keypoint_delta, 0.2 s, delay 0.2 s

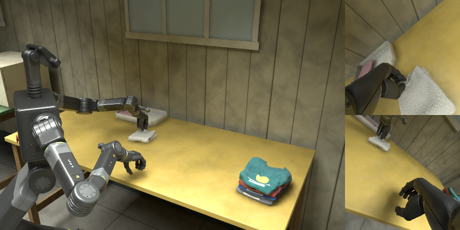R -200 858 1348, 10 98 14, 61 -17 77, 30, tips 15 24 125, 21 69 126, 4 69 125, -12 70 121, -27 72 109. L -196 866 1807, -4 100 -7, -46 -8 -88, 0, tips 13 -49 120, 20 -60 126, 2 -59 126, -13 -52 121, -27 -54 110. Base. Camera 905, -1 39 92, 100 2 0

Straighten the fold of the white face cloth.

R500500500503499504498501497t500501499i500500500m500500500r500500500l500499500 L501506500499499500499499500t508472483i500526488m502513494r500500500l500500500 B500500500
